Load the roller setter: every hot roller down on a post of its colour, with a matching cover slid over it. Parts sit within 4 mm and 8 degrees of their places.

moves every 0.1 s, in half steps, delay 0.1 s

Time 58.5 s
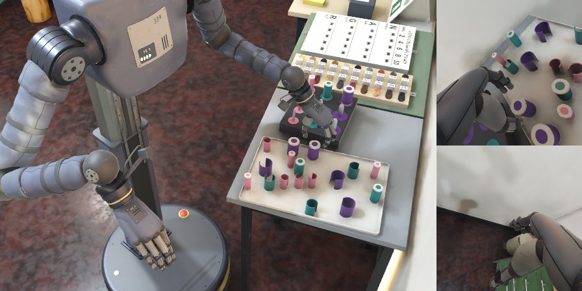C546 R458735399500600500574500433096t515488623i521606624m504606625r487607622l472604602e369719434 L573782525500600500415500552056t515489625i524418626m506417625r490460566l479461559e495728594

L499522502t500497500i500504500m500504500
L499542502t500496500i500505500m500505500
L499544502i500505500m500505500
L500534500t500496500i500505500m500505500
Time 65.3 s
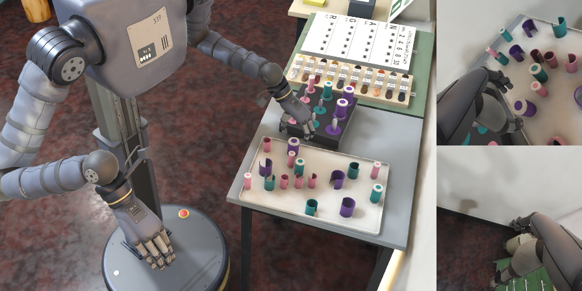C546 R458735399500600500574500433096t515488623i521606624m504606625r487607622l472604602e369719434 L557782530500600500415500552057t515489625i524417625m506417625r490460566l478461560e477727596

hold
L500522500t500496500i500505500m500504500
L500542500t500495500m500505500
L499544502i500505500m500505500
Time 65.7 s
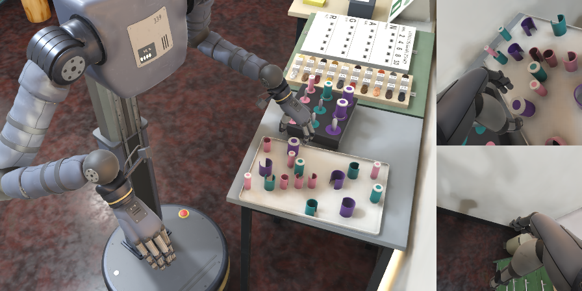C546 R458735399500600500574500433096t515488623i521606624m504606625r487607622l472604602e369719434 L557786530500600500415500552050t515486625i524421625m506421625r490460566l478461560e477728595

L500534500t500496500i500505500m500505500
L500520500t500496500i500505500m500505500
Lt500496500i500504500m500505500
Lt500496500i500504500m500505500
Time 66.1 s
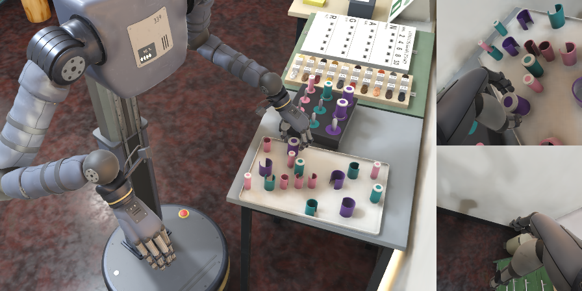C546 R458735399500600500574500433096t515488623i521606624m504606625r487607622l472604602e369719434 L557791530500600500415500552040t515482625i524427625m506427625r490460566l478461560e477728594

Lt500495500i500504500m500505500
L500500500t500495500i500504500m500505500
Lt500495500i500504500m500505500
Lt500500499i500504501m500500499
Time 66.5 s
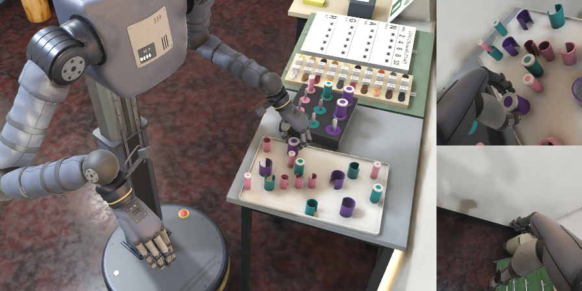C546 R458735399500600500574500433096t515488623i521606624m504606625r487607622l472604602e369719434 L557791530500600500415500552032t515478625i524430625m506431626r490460566l478461560e477728594

L500498500t500495499i500501500m500502499
L500484500t501490498i500501499m500503499r500500498l501499498
L502464501t501486497i499503498m500506498r500500497
L515442507m500506498r500500497l501500497
